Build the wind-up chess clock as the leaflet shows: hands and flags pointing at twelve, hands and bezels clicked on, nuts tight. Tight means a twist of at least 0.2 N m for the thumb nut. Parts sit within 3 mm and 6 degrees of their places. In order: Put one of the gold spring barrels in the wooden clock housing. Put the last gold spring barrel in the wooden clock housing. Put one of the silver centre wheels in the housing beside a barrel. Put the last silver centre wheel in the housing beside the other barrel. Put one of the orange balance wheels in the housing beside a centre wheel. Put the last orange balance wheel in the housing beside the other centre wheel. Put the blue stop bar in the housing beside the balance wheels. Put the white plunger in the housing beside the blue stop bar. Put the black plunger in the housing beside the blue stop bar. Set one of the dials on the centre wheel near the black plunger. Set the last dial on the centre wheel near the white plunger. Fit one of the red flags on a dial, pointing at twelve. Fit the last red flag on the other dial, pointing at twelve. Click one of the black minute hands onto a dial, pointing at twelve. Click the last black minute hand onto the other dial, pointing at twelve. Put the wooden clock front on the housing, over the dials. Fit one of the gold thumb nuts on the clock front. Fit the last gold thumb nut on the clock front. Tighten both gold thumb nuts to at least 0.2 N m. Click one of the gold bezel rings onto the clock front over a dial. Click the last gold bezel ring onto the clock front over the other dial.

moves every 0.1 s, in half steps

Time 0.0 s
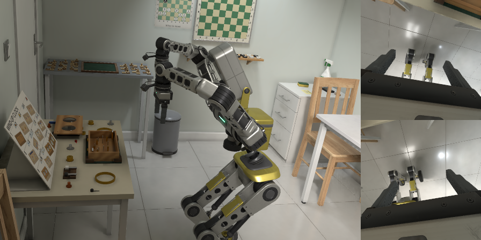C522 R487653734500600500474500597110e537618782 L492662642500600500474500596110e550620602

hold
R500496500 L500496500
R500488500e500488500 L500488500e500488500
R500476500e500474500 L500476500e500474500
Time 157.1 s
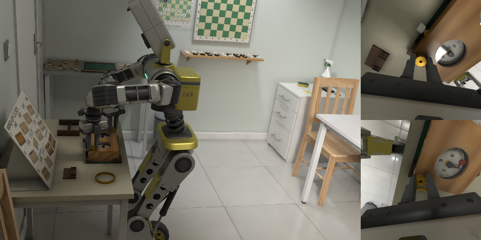C522 R434704693500600500430500428022e418661762 L421704637500600500579500561025e443620575

R500500500500500500509 L502502499500498500507
hold
hold
R500500500500492500500 L500498500500492500500
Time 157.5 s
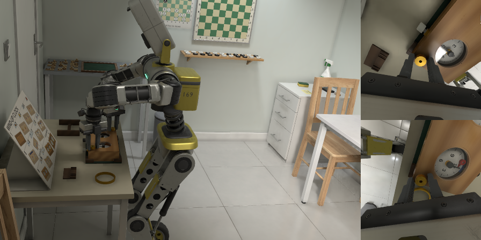C522 R434704693500600500431500428031e418661762 L421705637500600500579500562031e443620575

R500500500500456500500 L500498500500456500500
R500500500500418500500 L500500500500418500500
R500500500500398500500 L500500500500398500500
R500500500500394500500 L500500500500394500500
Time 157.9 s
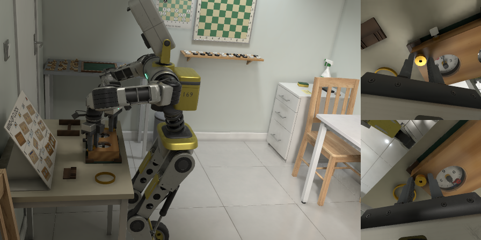C522 R434704693500600500483500401031e416658762 L421704637500600500531500595031e443622574

R498500501500394500500 L500500500500394500500e500506500
R500500500500394500500 L500500500500394500500
R500500500500394500500 L498500501500392500500
R500500500500392500500 L500500500500392500500
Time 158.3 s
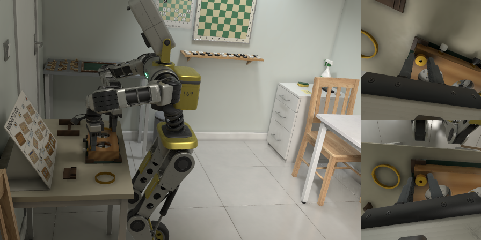C522 R434704693500600500557500418031e414652762 L421704637500600500454500589031e444624574

R500498500500392500500 L500500500500394500500e503506497
R500500500500394500500e485474496 L500500500500394500500
R500500500500394500500 L500500500500394500500
R500498500500394500500 L500500500500394500500
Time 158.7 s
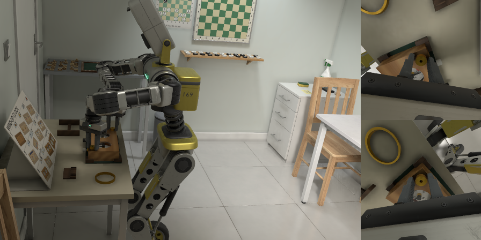C522 R434704693499600500599501483031e411647761 L421704637500600500405500531031e444625573

R500500500500394500500 L500500500500394500500
R500500500500394500500 L500500500500392500500
R500500500502392499500 L500500500500392500500e503506497
R500500500502392499500 L500500500500394500500
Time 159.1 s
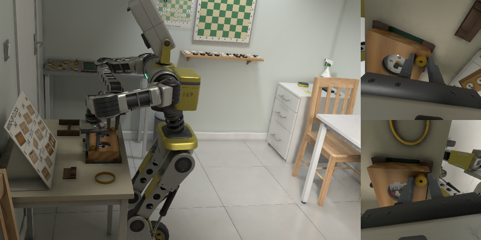C522 R434704693500600500581500558031e409642760 L421704637500600500411500454031e445628572

R500500500499394498500 L500500500500394500500
R500500500499394498500e491470495 L500500500498394501500
R500500500500394500500 L500500500498394501500
R500500500500394500500 L500500500500394500500e502508499
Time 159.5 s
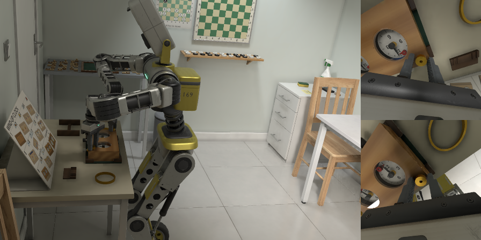C522 R434704693500600500517500599031e407637758 L421704637500600500469500405031e445631572

R500500500500394500500 L500502500500392500500
R500500500500394500500 L498500501500392500500
R500500500500394500500 L500500500500394500500
R500500500500392500500 L500500500500394500500e502506499
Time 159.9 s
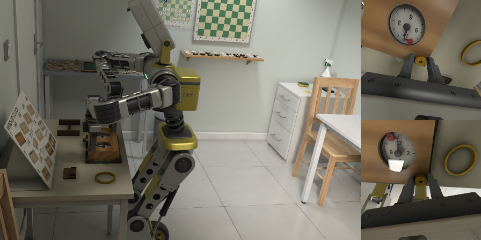C522 R434704693500600500443500582031e406633757 L421704637500600500546500411031e446633571

R500500500500392500500 L500500500500394500500
R500500500500394500500 L500500500500394500500
R500500500500394500500e494470487 L500500500500392500500
R500500500500400500500 L500500500500400500500
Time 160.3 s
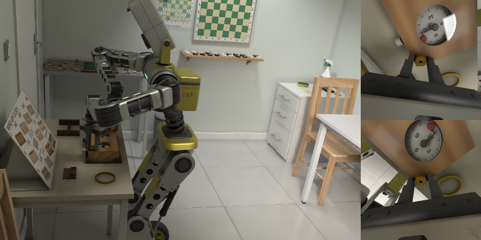C522 R434704693500600500402500517031e405627755 L421704637500600500595500469031e447636571

R500498500500436500500 L500500500500438500500
L500500500500476500500
hold
hold
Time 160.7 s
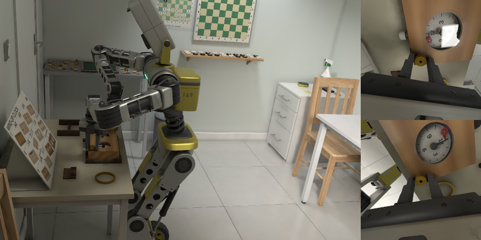C522 R434704693500600500400500499031e405625754 L421704637500600500599500488031e447637571

R500500500500500500469 L500500500500502500469
hold
hold
hold
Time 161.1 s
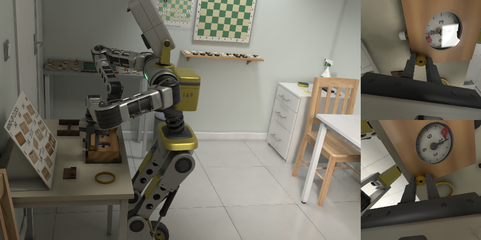C522 R434704693500600500400500498022e405625754 L421704637500600500599500487024e447637571

R500500500500508500500 L500500500500506500500
R500500500500544500500 L500500500500544500500
R500500500500582500500 L500500500500584500500e496484502
R500500500500602500500 L500500500500602500500
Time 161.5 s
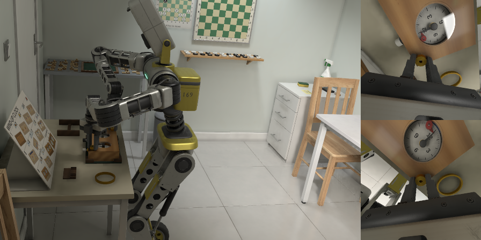C522 R434704693500600500404500529022e405627755 L421704637500600500590500457024e447636571

R500502500500606500500 L500500500500606500500
R500502500500606500500 L500500500500606500500
R500502500500606500500 L500500500500606500500e495482502
R500502500500606500500 L500500500500606500500
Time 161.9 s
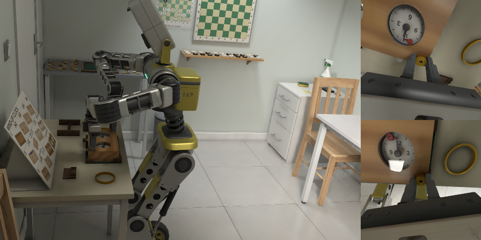C522 R434704693500600500452500588022e406633757 L421704637500600500535500406024e446633571

R500502500500606500500 L500500500500608500500
R500502500500606500500e505520506 L500500500500608500500
R500502500500606500500 L500500500500606500500
R500502500500606500500 L500500500500606500500
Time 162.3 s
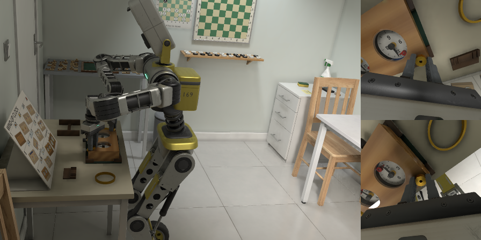C522 R434704693500600500537500593022e407637759 L421704637500600500450500414024e445630572

R500502500500606500500 L500500500500608500500e495486504
R500502500500606500500 L500500500500608500500
R500502500500606500500 L500500500500606500500
R500502500500606500500e507518506 L500500500500606500500
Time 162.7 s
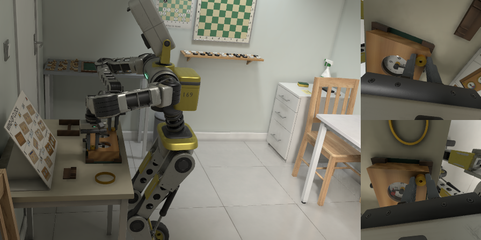C522 R434704693500600500587500549022e409643760 L421704637500600500406500466024e445628572

R500502500500606500500 L501500502500606500500
R500502500500606500500 L501500502500608500500
R500502500500606500500 L501500502500608500500e496488502
R500502500500606500500 L501500502500606500500
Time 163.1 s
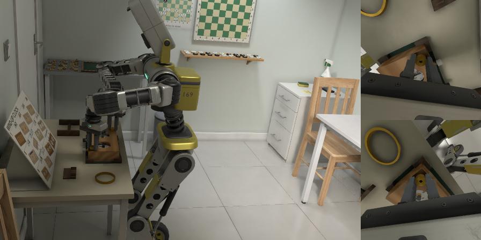C522 R434704693500600500593500464022e411647761 L421704637500600500414500551024e444626573

R500502500500606500500 L501500502500606500500
R500502500500606500500 L501502502500608500500
R500502500500606500500e509520505 L501502502500608500500e497486503
R500502500500606500500 L503502501500606500500
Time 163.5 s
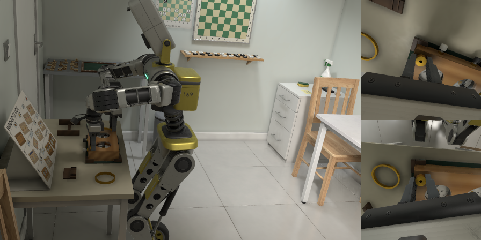C522 R434704693500600500541500409022e413652762 L421705637499600500475500597024e444623574

R500502500500606500500 L502502499500606500500
R500502500500604500500 L502502499499608498500
R500502500500606500500 L502502499499608498500
R500502500500606500500 L500502500500606500500
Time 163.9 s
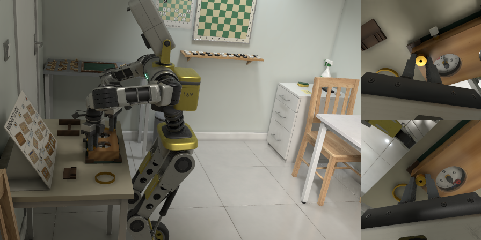C522 R434704693500600500466500406022e416658762 L421705637500600500551500586023e443622574

R500502500500600500500e513520499 L498500501500600500500e496488506
R500502500500564500500 L499500503500564500500
R498502501500526500500 L501500502500526500500
hold
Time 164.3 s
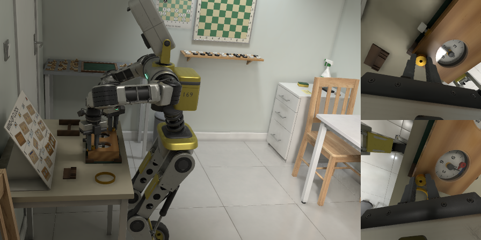C522 R434704693500600500435500424022e418661762 L421705637500600500579500562022e443620575

hold
R498502501500504500510 L501500502500502500510
R498502501500504500509 L501500502500500500509
hold
